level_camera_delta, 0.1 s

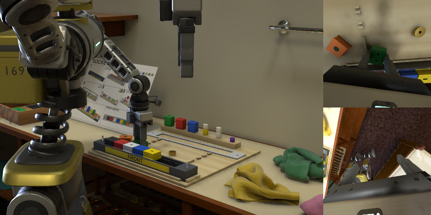R 41 132 835, 0 100 0, 0 0 -100, 110. L -78 535 1624, 0 100 0, 48 0 -88, 38. Base. Camera 1361, 0 24 97, 100 0 0

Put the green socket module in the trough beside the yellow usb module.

R500500500 L503469492500507500495 B500500500
